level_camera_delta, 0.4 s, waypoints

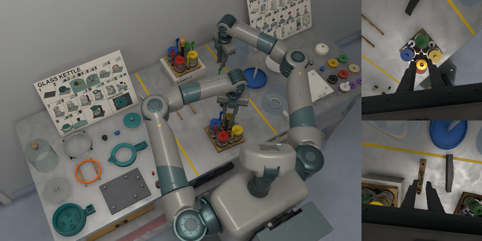R 200 1350 1148, -1 100 0, 48 0 -88, 24. L 215 1327 823, 0 100 0, 99 0 -15, 31. Base. Camera 2291, 0 86 51, 100 0 0

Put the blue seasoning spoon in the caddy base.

R500500500500500500500 L498504500500500500491 B500500500
